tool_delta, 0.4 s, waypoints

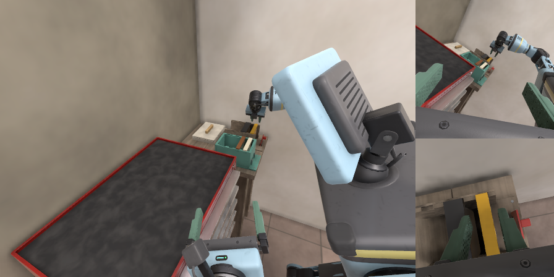R 298 552 1085, 22 85 47, 91 -1 -41, 36. L 33 340 251, 11 7 99, 96 -28 -8, 110. Base. Camera 1523, -1 53 85, 100 2 0

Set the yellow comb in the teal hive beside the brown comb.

R471497545501501501500 L500500500 B500500500
